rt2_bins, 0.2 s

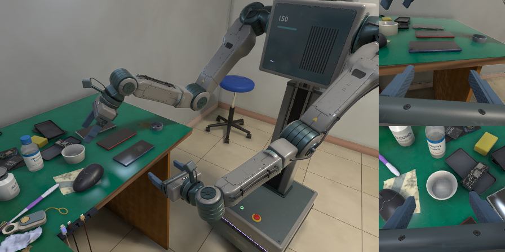R 790 -385 100, 60 -24 -77, -37 -93 1, 86. L 669 -134 22, -10 -98 -17, -99 10 0, 88. Camera 1037 292 533, -64 -57 -52, -69 72 5

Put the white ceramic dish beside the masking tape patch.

1 128 128 128 128 128 128 55 128 128 128 128 128 128 51
